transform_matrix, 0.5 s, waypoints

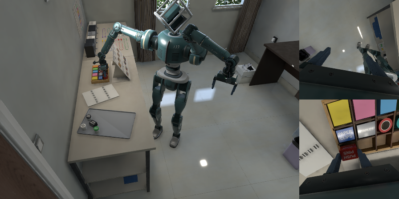R 199 -644 880, 0 0 -100, -77 -64 0, 50. L 313 475 1216, 0 0 -100, 0 -100 0, 110. Base. Camera 1342 524 1984, -64 -36 -68, -49 87 0
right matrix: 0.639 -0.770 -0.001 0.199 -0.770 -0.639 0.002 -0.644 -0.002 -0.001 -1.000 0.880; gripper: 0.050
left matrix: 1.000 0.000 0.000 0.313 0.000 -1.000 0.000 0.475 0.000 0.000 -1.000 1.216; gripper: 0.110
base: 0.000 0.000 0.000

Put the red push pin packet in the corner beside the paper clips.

right matrix: 0.638 -0.770 -0.001 0.198 -0.770 -0.638 0.000 -0.644 -0.001 0.000 -1.000 0.851; gripper: 0.040
left matrix: 1.000 0.000 -0.001 0.313 0.000 -1.000 0.000 0.475 -0.001 0.000 -1.000 1.216
